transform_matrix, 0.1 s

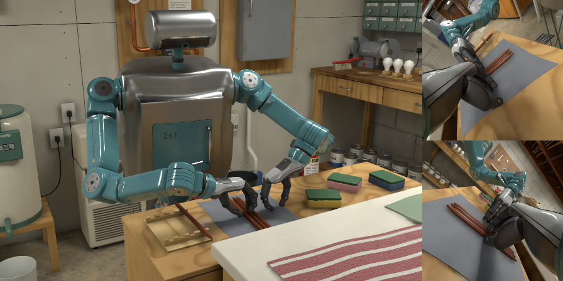R 495 83 24, -3 46 -89, -6 88 46, 15, tips 15 32 124, 21 62 125, 4 62 125. L 473 190 15, 0 0 -100, -13 99 -1, 26, tips 15 -27 124, 21 -69 126, 4 -67 125. Base. Camera 1499 -328 560, -91 29 -30, 30 95 -1
right matrix: -0.998 -0.063 -0.030 0.495 -0.070 0.885 0.461 0.083 -0.002 0.462 -0.887 0.024; gripper: 0.015; thumb: 0.015 0.032 0.124; index: 0.021 0.062 0.125; middle: 0.004 0.062 0.125
left matrix: -0.991 -0.132 0.005 0.473 -0.132 0.991 -0.005 0.190 -0.004 -0.006 -1.000 0.015; gripper: 0.026; thumb: 0.015 -0.027 0.124; index: 0.021 -0.069 0.126; middle: 0.004 -0.067 0.125
base: 0.000 0.000 0.000

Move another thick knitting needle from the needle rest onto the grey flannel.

right matrix: -0.996 -0.085 -0.037 0.496 -0.093 0.901 0.423 0.068 -0.003 0.425 -0.905 0.042; gripper: 0.019; thumb: 0.015 0.030 0.124; index: 0.021 0.063 0.125; middle: 0.004 0.063 0.125
left matrix: -0.991 -0.131 0.002 0.473 -0.131 0.991 0.000 0.191 -0.002 0.000 -1.000 0.012; gripper: 0.027; thumb: 0.015 -0.026 0.124; index: 0.021 -0.068 0.126; middle: 0.004 -0.068 0.125
